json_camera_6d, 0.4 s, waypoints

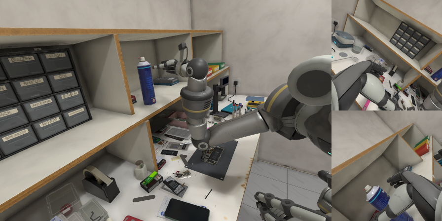R -27 -192 665, -93 -1 36, 34 -41 85, 81, tips 13 -11 103, 18 89 104, 4 89 105, -11 90 102, -23 88 86. L 178 108 214, -11 -4 99, 95 -31 9, 81, tips 13 10 103, 18 -89 104, 3 -89 105, -11 -90 102, -24 -88 86. Camera 1316, -12 -92 -37
{"right": {"position": [-0.027, -0.192, 0.665], "rotation": [-0.140, -0.911, -0.389, 0.335, -0.413, 0.847], "gripper": 0.081, "thumb": [0.013, -0.011, 0.103], "index": [0.018, 0.089, 0.104], "middle": [0.004, 0.089, 0.105], "ring": [-0.011, 0.090, 0.102], "little": [-0.023, 0.088, 0.086]}, "left": {"position": [0.178, 0.108, 0.214], "rotation": [-0.299, -0.951, -0.073, 0.948, -0.305, 0.089], "gripper": 0.081, "thumb": [0.013, 0.010, 0.103], "index": [0.018, -0.089, 0.104], "middle": [0.003, -0.089, 0.105], "ring": [-0.011, -0.090, 0.102], "little": [-0.024, -0.088, 0.086]}}

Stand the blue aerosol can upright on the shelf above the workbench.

{"right": {"position": [-0.019, -0.194, 0.633], "rotation": [-0.142, -0.911, -0.388, 0.335, -0.413, 0.847], "gripper": 0.081, "thumb": [0.013, -0.011, 0.103], "index": [0.018, 0.089, 0.104], "middle": [0.004, 0.090, 0.105], "ring": [-0.011, 0.090, 0.102], "little": [-0.023, 0.087, 0.086]}, "left": {"position": [0.178, 0.107, 0.214], "rotation": [-0.299, -0.951, -0.073, 0.948, -0.305, 0.089], "gripper": 0.081, "thumb": [0.013, 0.010, 0.103], "index": [0.018, -0.089, 0.104], "middle": [0.003, -0.089, 0.105], "ring": [-0.011, -0.090, 0.102], "little": [-0.024, -0.088, 0.086]}}
